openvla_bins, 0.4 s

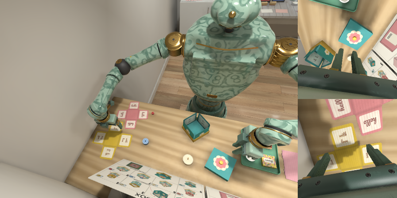R -215 159 923, 15 53 84, 98 6 -21, 96. L 368 210 661, -15 53 84, -33 77 -54, 22. Base. Camera 859, -14 -60 -78

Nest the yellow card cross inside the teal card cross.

127 142 152 163 131 120 222 128 128 128 128 128 128 51 128 128 128
